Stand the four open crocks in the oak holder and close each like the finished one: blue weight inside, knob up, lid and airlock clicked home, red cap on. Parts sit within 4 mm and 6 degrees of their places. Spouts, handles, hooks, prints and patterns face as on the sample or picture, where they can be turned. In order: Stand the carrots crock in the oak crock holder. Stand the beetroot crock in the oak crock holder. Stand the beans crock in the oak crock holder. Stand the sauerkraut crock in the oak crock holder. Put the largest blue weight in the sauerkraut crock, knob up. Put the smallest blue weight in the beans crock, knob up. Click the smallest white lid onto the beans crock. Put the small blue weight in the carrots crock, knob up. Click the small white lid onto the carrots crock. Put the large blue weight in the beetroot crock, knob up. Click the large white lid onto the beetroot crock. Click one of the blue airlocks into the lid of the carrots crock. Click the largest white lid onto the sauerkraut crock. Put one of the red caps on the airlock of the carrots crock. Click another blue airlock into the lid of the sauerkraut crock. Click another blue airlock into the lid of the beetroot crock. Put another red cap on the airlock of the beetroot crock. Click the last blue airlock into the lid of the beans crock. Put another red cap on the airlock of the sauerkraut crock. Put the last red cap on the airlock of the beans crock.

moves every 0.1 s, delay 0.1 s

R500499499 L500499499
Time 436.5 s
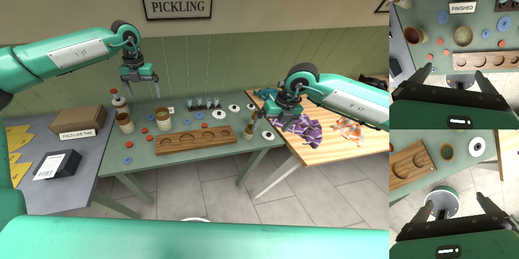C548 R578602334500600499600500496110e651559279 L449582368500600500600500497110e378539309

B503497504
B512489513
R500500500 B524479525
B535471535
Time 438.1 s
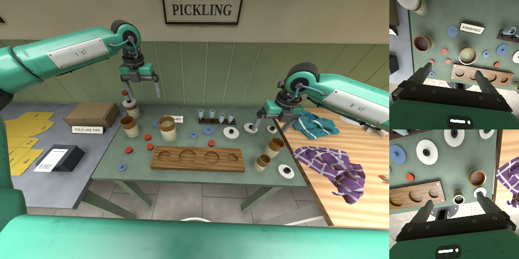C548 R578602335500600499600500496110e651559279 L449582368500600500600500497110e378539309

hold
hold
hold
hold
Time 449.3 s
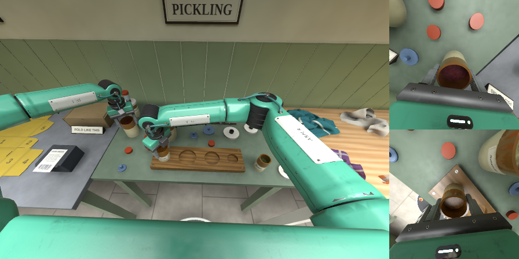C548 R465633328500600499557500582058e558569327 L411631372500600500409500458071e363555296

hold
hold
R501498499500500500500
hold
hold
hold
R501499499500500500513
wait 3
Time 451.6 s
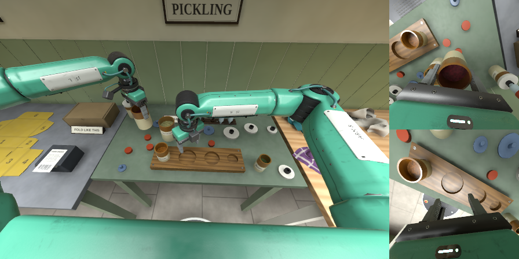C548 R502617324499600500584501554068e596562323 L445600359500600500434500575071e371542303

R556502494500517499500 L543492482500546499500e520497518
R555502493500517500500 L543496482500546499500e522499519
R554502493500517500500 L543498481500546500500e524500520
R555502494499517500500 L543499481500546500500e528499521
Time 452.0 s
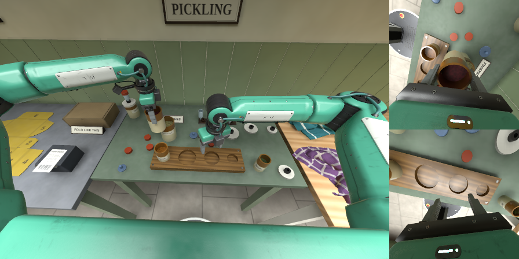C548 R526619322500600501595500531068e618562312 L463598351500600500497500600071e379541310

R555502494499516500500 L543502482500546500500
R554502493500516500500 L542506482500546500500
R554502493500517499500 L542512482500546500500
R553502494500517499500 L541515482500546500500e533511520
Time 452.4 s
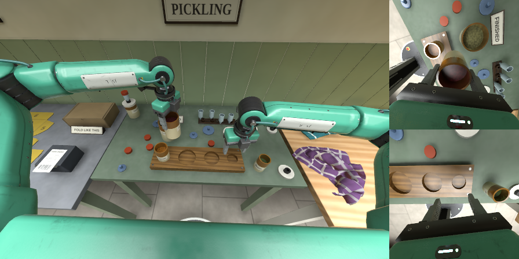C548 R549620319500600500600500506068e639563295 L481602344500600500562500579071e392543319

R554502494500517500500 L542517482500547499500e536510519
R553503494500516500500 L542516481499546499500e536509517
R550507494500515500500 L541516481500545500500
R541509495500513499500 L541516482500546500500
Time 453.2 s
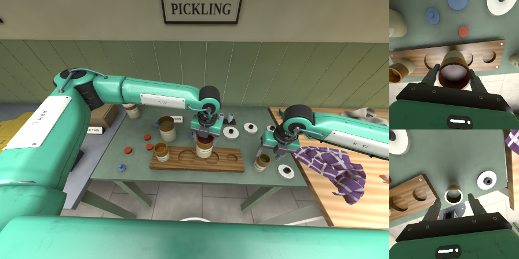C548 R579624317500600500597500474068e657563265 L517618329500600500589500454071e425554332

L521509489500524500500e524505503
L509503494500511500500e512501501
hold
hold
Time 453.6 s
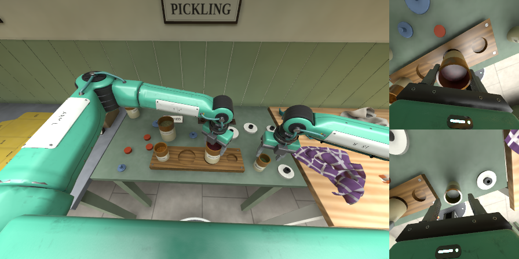C548 R579624317500600500596500474068e657563266 L523621327500600500576500435071e432555333

L499497499500500499500
hold
R499499499 L499498499500500500500
hold
hold
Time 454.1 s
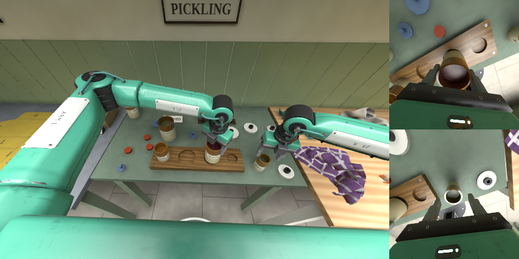C548 R579624317500600500596500474068e657563266 L523621327500600500576500435071e431555333

R497499499 L498498499
R496499499 L497498499
hold
hold
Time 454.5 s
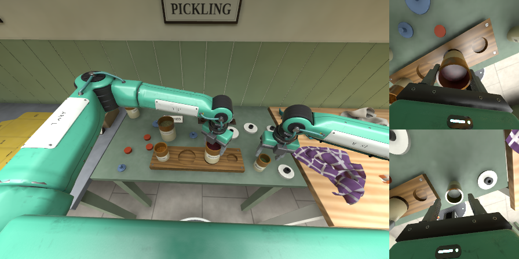C548 R579624317500600500597500474068e657563266 L523622327500600500576500435071e431555332

hold
R500508499 L499499500501500500500
R500518499 L498502500
R499524499e497506504 L498505500501500499500
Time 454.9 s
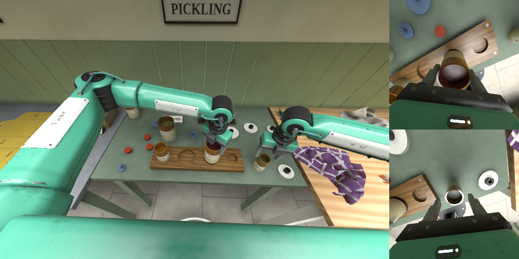C548 R579628317500600500596500474068e656564266 L523623327500600501576500435071e431555333

R499524500e498504504 L499507500
R499519499e497505504 L499508499
R499510498500500500473 L499509498
R499503499 L499508499
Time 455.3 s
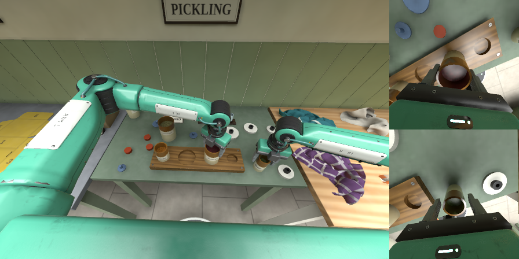C548 R579637317500600500597500474058e656567267 L523628327501600501576500435071e431558332

L499506499
L499502499
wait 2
R499500499500500499490 L499498499
hold
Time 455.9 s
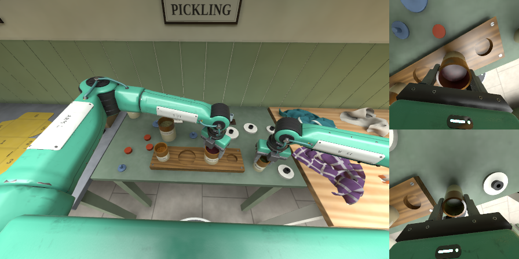C548 R579637317500600500597500474049e656567268 L523629327500600501576500435071e431559333

hold
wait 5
L499499499500500500513
hold
hold
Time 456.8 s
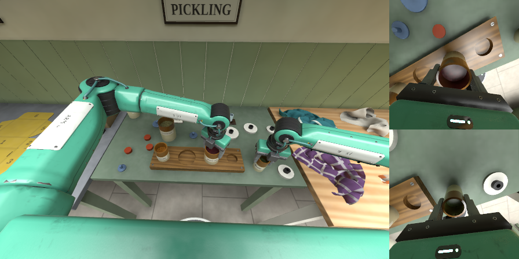C548 R579637317500600500597500474049e656567268 L523629327500600501576500435084e431559333

hold
R500499499 L499499499
R500495499 L499495499
R499488499 L499487499
R496474500501498500500 L498470500
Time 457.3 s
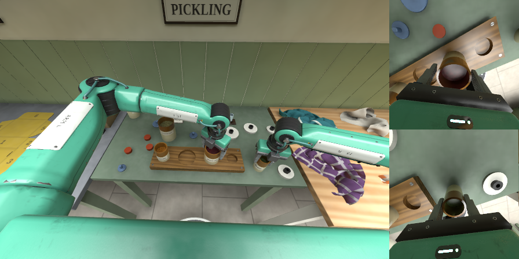C548 R579636317500600499597500474049e656566267 L523628327500600501576500435084e431558333

R490466501501494500500 L495459502500499500500
R476471504500484500500 L483464510500496500500
R462483509500474500500 L470478519500494500520
R453491512500468499500 L459490526500492500500
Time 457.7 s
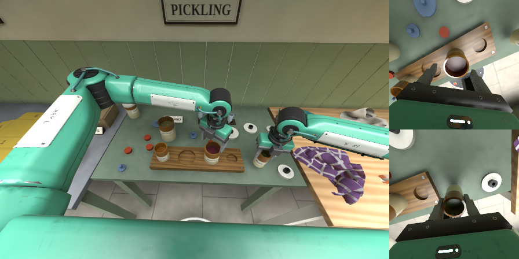C548 R572625319500600500600500491049e651564277 L518614331500600501578500438084e423551332

R452497512500466499500e469498548 L455496529500490500500
R454502510500467500500 L454498530500490500500
R461506508500472500500 L455498529500490500500e462499488
R475506505500482500500 L455498529500490500500
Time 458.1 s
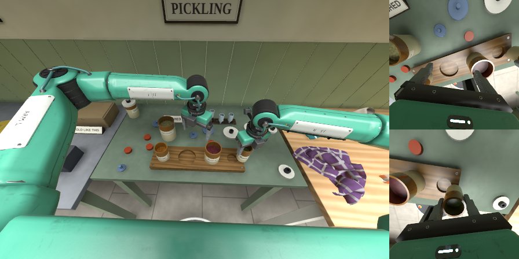C548 R553624323500600500592500539049e639564295 L500611343501600501586500449104e406550326

R488504502501491501500 L454498530500490500500
L454500530500490501500
R499499499500500500500 L455500529500490501500
R500499499 L456504528500490500500
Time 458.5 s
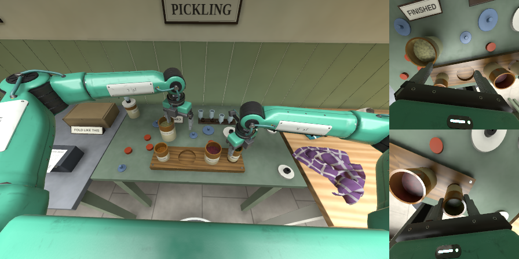C548 R548627325500600500587500550049e636565297 L480612356500600500593500463104e392551321

L460508526500491500500
L473508517500494500500
L487505508500497501500
L496502502
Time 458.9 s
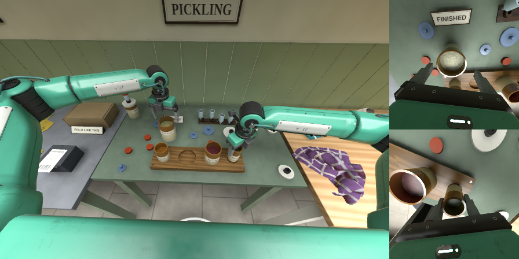C548 R548627325500600500587500550049e637565297 L466615366501600500596499473104e387554317

L499499500
hold
L500499499
hold
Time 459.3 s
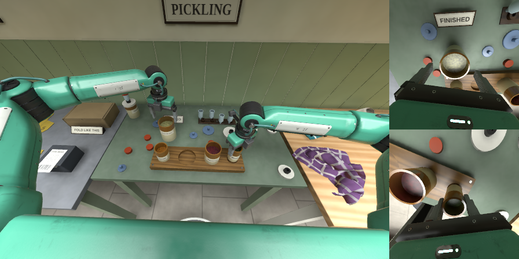C548 R548627325500600500587500550049e636565297 L465615367500600500597500474104e386554317

hold
L501499499
R501499499
L501499499
hold
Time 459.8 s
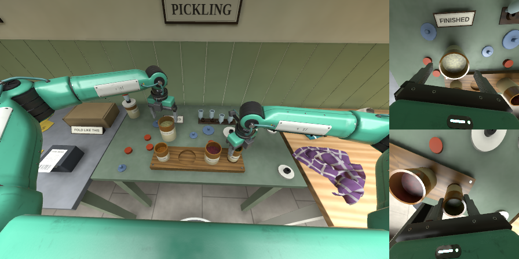C548 R548627325500600500587500549049e637565297 L465615367500600500597500474104e387554317

hold
L500500499
R500501499 L500508498
R500504499 L500518498e501507501
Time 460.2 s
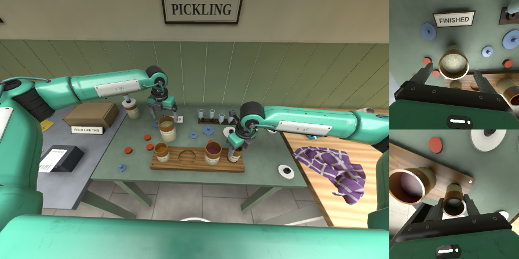C548 R548628325500600500587500550049e637565297 L466617367500600500597500474104e387554318

R500507499 L499524499e501509501
R499508499 L499525499e501511501
R499510499 L500519499
R500511499 L500511499500500500469
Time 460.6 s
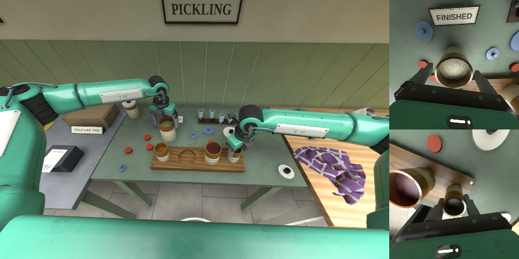C548 R548632325500600500587500549049e636567297 L465627366500600500597500474104e387558318

R500509499
R500505499
R500502499 L500499499
hold
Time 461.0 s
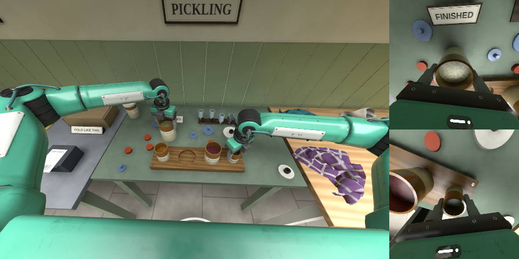C548 R548635325500600500587500550049e636569297 L465628367500600500597500474083e387559318

hold
hold
hold
R500499499500500500500
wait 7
R500499499500500500513
hold
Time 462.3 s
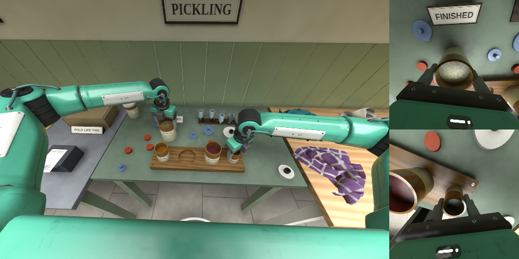C548 R548635325500600500587501550051e636569297 L465628367500600500597500474083e387559318

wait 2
L500498499
R500496499 L500494499
R500488499 L501486498
R500473499 L503471495
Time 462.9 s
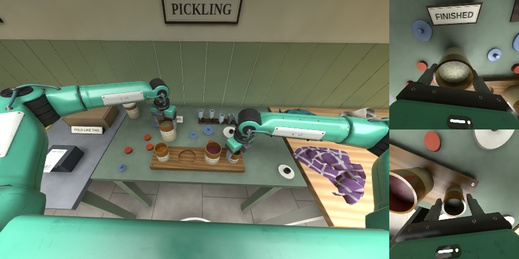C548 R548634325500600499587501550062e637568297 L465627366499600499597500474083e387558318

R498462501501501500500 L507462489501501499500
R494464510501504499500 L517466476
R489475521500508499468 L525481463500502500500
R483490533500512500500 L529491458500503500500
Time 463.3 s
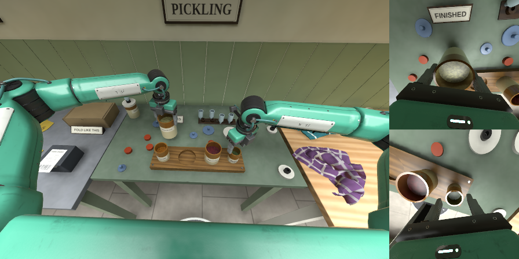C548 R546620328500600500589500546062e634562301 L471615359500600500596500473083e388553318

R480502540500514500500 L531495457500503500500
R479512542500514500500 L532495455500503500500e519496510
R480518541501514500500 L531497455e519496510
R480521540501514500500e470509520 L529501457500502500500e522500511
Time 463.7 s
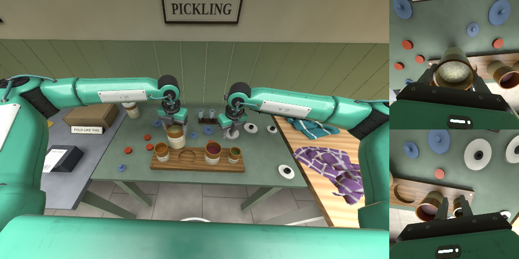C548 R538622345500600499596500527030e622564310 L484614340500600500595500469083e395551321

R480522540501514501500 L525505463500502500500e520502510
R480522541501514501500 L516505476
R480522540501514500500 L508503488500501500500
R480520539501514500500
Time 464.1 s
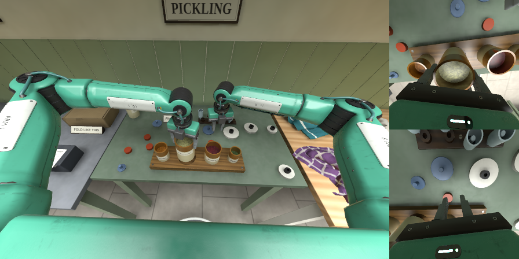C548 R529631363500600499600500506030e608568318 L493617328500600500594500467083e401552325

R483518534501512500500
R489512522501507500500
R496506509501503500500
R500502502
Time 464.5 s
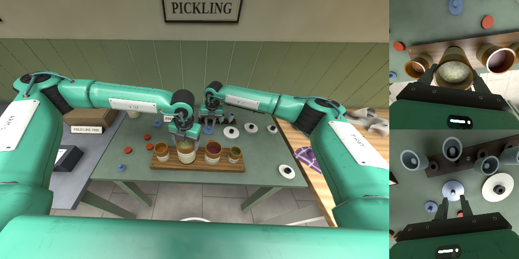C548 R523637375500600499600500492030e598571321 L493617327500600500594500466083e402552324

R500500499501501500500
R500499499
hold
hold
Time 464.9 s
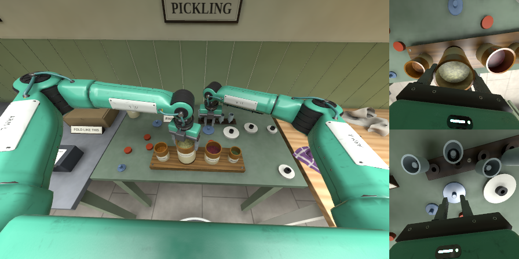C548 R523638376500600500600500491030e598571321 L493617327500600500594500466083e401552325

R500501499 L500497499
R500508498 L500500499
R501516498 L501503499
R501517498 L501505499
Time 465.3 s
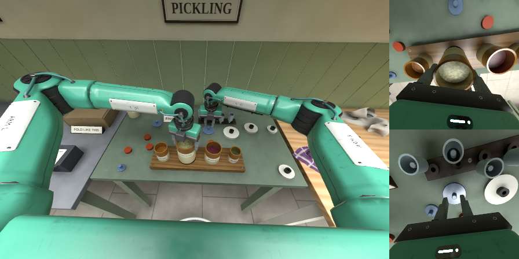C548 R524642376500600500600500491030e598573321 L493619327500600500594500466083e401553325

R500513498500500500479 L500506499
R500507499 L500507498
L500508498
L500508499
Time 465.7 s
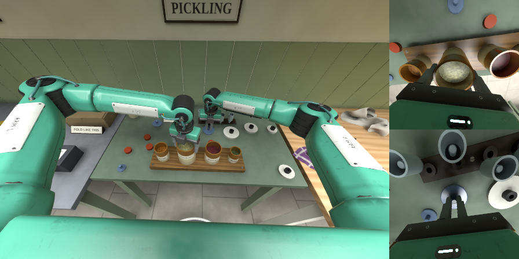C548 R524646376500600500600500491013e598575321 L493623327500600500594500466083e402556325

L500506499
hold
hold
L500497499500500500500
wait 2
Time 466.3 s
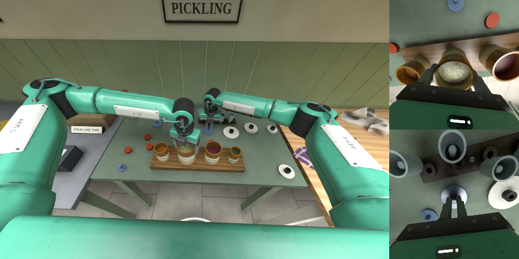C548 R524646376500600500600500491013e597575321 L493625327500600500594500466083e402557325

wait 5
L500499499500500500513
hold
hold
hold
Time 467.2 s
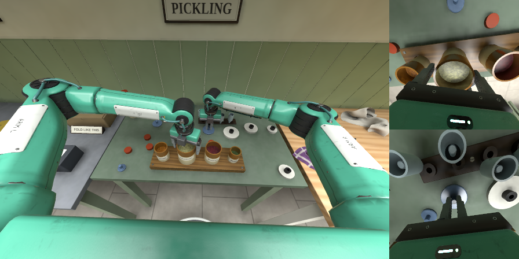C548 R524646376500600500600500491013e597575321 L493625328500600500594500466096e402557325

R500498499 L500499499
R500494499 L500495499
R500487498 L500487498
R498472496 L499470498
R496459492 L495460498
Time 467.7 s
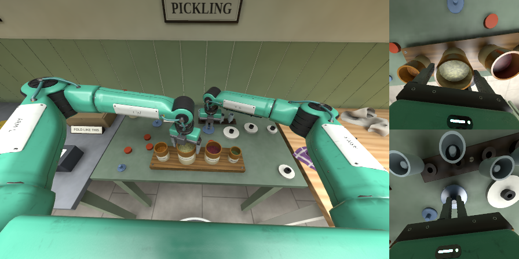C548 R523642375500600500600500491013e598572321 L493621327500600500594500466096e401553325

R490458482500501500500 L480469496
R484461473500503500500 L464486493500499500460
R480464468500504500500 L453500492500498500460
R479465467500504500500 L448508492500498500460e452505470
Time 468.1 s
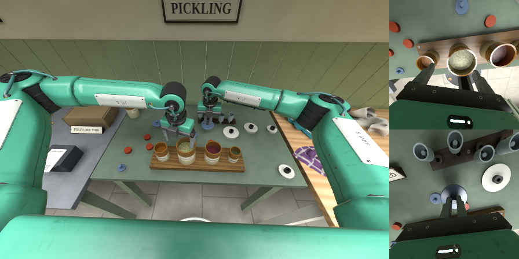C548 R518625367500600500599500488013e599564322 L482610326500600500594500467075e387550318

R480465466500503500500 L446512491500498500466e450506464
R480467465499503500500 L447513491
R479473464499504500500 L448514491500499500500
R477480462500504500500 L448516491
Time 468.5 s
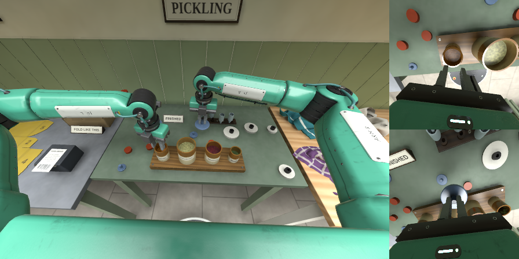C548 R510610353500600500598500483013e597558323 L459616323501600500595500469030e366554300

R475490458500504500500 L449519491500498501500
R475498457499504500500 L451522492e469509455
R476505459499504501500 L453524492500498501500e472507455
R480509464500503501500 L453525492
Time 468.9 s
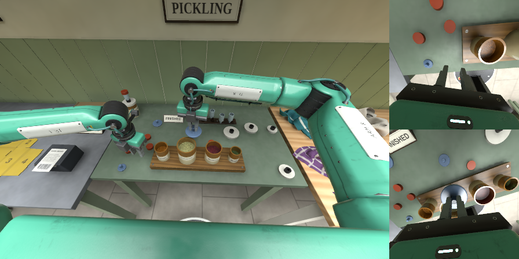C548 R499607336501600500597499477013e590558325 L437625320500600500596500471030e352558280

R488507476500502500500 L454525492500499500500
R495503488 L458522493500499500500
R499501496 L471515495
L485508497500499501500
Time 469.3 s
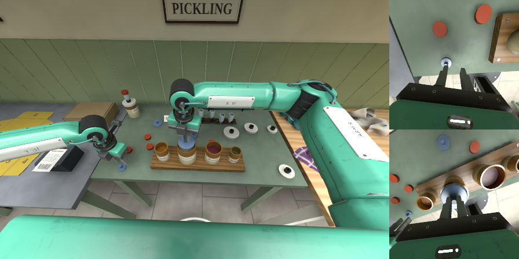C548 R494610327500600500597500474013e587559326 L418636317501600500596499473030e345561262

L495502499
hold
hold
L501499499
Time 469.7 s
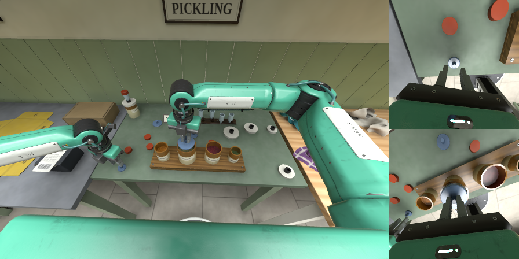C548 R494610328500600500597500474013e586559326 L416637316500600500597500474030e344561261

hold
hold
R502499499
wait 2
L501500500
R501502498 L501508500
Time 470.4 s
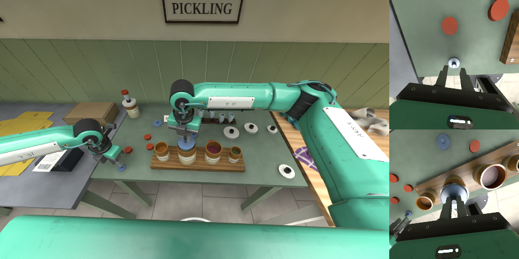C548 R494610328500600500597500474013e587559326 L416637316500600500597500474030e344561261

R501505497 L501516500
R501511498 L501517499
R501516499 L501513499500500500479
R501517499 L501506499
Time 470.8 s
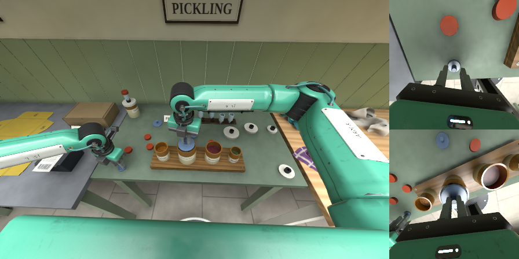C548 R494614327500600500597500474013e587562326 L416644317500600500597500474030e345563263

R501516499
R501511499
R501506499
L501499499501500500496
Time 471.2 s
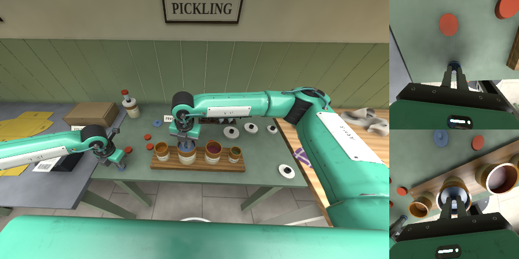C548 R494620327500600500597500474013e587565326 L416645317500600499597500474013e345563263

hold
hold
hold
R501500499500500500510
